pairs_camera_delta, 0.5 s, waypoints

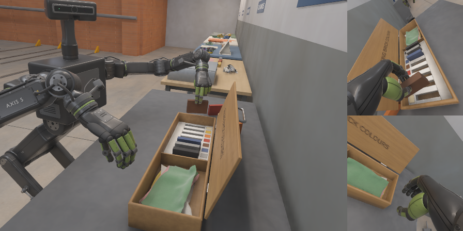R -138 108 604, 8 94 34, 94 4 -34, 37, tips 15 21 124, 21 73 126, 4 73 125, -13 73 122, -28 75 110. L 116 -74 1148, -6 94 34, -3 -35 94, 14, tips 15 -33 124, 23 -63 125, 6 -62 125, -10 -42 56, -22 -42 51. Base. Camera 1357, 7 -92 -39

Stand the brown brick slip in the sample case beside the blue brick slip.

R: position x=+0 y=+1 z=-1 grip=-1 thumb thumb_x=+0 thumb_y=+0 thumb_z=+0 index index_x=+0 index_y=+0 index_z=+0 middle middle_x=+0 middle_y=+0 middle_z=+0 ring ring_x=+0 ring_y=+0 ring_z=+0 little little_x=+1 little_y=+0 little_z=+0 | L: position x=-30 y=+68 z=-111 rotation rx=-1.4 ry=+12.5 rz=+5.0 grip=-14 thumb thumb_x=+3 thumb_y=-24 thumb_z=-10 index index_x=-2 index_y=+12 index_z=-4 middle middle_x=-1 middle_y=+13 middle_z=-5 ring ring_x=+0 ring_y=+0 ring_z=+0 little little_x=+1 little_y=+1 little_z=+0 | base forward=+0 left=+0 turn_left=+0.0
